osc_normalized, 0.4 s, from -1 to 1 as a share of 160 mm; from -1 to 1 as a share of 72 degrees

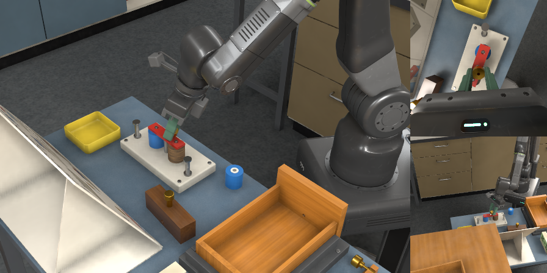R 482 -82 939, 28 -17 -95, -53 -85 0, 25. Camera 586 826 1641, -15 -77 -62, -98 18 1

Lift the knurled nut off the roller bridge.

[-0.018, 0.017, 0.057, 0.000, 0.000, 0.000, 0.73]
